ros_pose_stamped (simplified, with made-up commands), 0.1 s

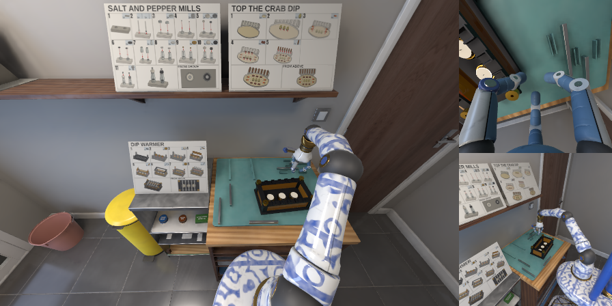R 622 -241 120, 5 0 -100, 63 -78 3, 35, tips 0 -26 146, 22 13 146, -22 13 146. Base. Camera 25 149 755, 76 -1 -65, -2 -100 0
pose: {position: {x: 0.6223, y: -0.2415, z: 0.1199}, orientation: {x: 0.942, y: 0.334, z: 0.026, w: 0.008}}
gripper: {position: 0.0348}
thumb: {thumb_x: 0.0000, thumb_y: -0.0256, thumb_z: 0.1464}
index: {index_x: 0.0219, index_y: 0.0125, index_z: 0.1463}
middle: {middle_x: -0.0218, middle_y: 0.0130, middle_z: 0.1463}
base: {forward: 0.0000, left: 0.0000, turn_left: 0.000}

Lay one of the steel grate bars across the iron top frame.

pose: {position: {x: 0.6295, y: -0.2396, z: 0.1166}, orientation: {x: 0.966, y: 0.255, z: 0.031, w: 0.007}}
thumb: {thumb_x: 0.0000, thumb_y: -0.0258, thumb_z: 0.1464}
index: {index_x: 0.0217, index_y: 0.0129, index_z: 0.1468}
middle: {middle_x: -0.0218, middle_y: 0.0128, middle_z: 0.1459}
base: {forward: 0.0001, left: -0.0001, turn_left: 0.000}
